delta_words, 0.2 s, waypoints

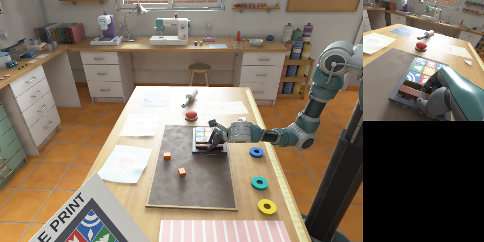R 113 658 831, -44 89 11, 8 -8 99, 3, tips 15 35 124, 15 61 125, 7 45 63, -10 43 56, -22 41 51. Base. Camera 702, -1 54 84, 100 2 0

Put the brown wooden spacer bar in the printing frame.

R down 1 near 1 tipleft 1 close 2t500501500i500499500m500500500r500500500l500500500 B500500500
